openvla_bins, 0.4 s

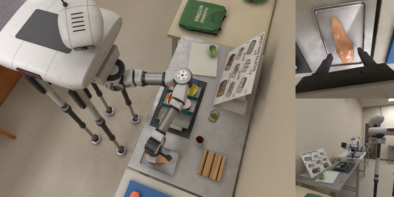R 40 317 1307, 8 43 90, -26 88 -40, 78. Base. Camera 1361, -8 -44 -90

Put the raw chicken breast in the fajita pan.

129 136 146 128 128 128 169 128 128 128
